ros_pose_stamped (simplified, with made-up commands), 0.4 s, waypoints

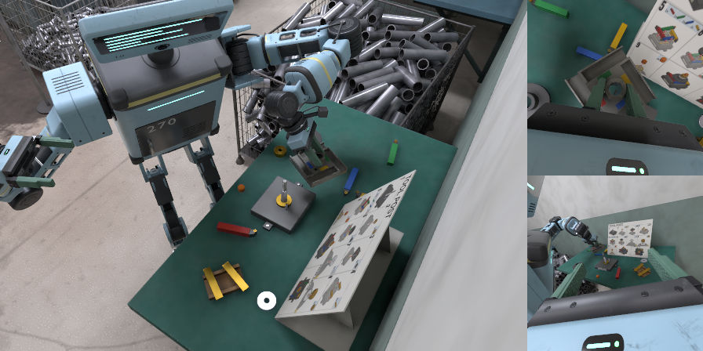R 292 -330 354, 52 85 -7, 85 -53 1, 110. L 447 308 170, 41 39 -82, 69 -72 0, 34. Base. Camera 1042 -206 1003, -56 31 -76, 49 87 -1
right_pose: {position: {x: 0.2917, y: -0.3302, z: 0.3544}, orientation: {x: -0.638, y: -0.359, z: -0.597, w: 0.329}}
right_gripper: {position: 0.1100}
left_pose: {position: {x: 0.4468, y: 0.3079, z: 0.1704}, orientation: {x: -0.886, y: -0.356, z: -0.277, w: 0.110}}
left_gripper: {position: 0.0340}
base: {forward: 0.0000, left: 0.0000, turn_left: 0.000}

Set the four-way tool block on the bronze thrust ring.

right_pose: {position: {x: 0.2902, y: -0.3309, z: 0.3544}, orientation: {x: -0.637, y: -0.359, z: -0.597, w: 0.330}}
left_pose: {position: {x: 0.4260, y: 0.2603, z: 0.1928}, orientation: {x: -0.844, y: -0.444, z: -0.269, w: 0.136}}
left_gripper: {position: 0.0239}
base: {forward: -0.0002, left: 0.0001, turn_left: 0.000}
